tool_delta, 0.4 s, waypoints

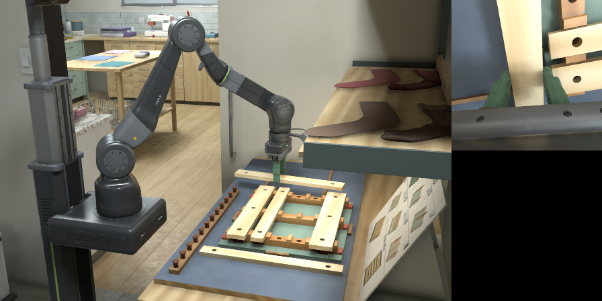R 163 607 1616, 0 100 0, -41 0 -91, 41. Base. Camera 685, -1 30 95, 100 2 0

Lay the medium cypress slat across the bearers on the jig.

R538560500501500559490 B500500500
